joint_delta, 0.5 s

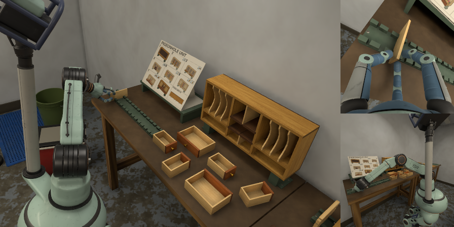R joints -57 54 68 103 -58 25, 512 500 53, 80 -15 -58, -19 -98 0, 23, tips 0 -19 147, 17 9 147, -16 10 146. Torso joints 230. Base. Camera -341 -728 943, 63 53 -57, 68 -73 6

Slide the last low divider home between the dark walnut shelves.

R507508492495507500498t500503500i497499500m502499500
